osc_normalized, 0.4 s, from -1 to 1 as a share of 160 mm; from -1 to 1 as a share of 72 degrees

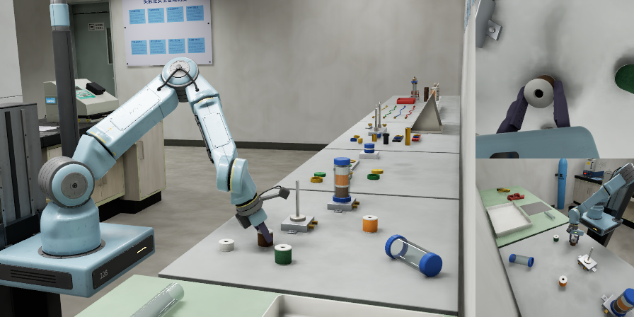R 530 178 30, 35 30 -89, 65 -76 0, 39. Camera 967 -1145 498, -35 92 -18, 93 36 -3

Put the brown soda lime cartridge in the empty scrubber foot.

[-0.001, 0.001, 0.036, 0.000, 0.000, 0.000, 0.02]
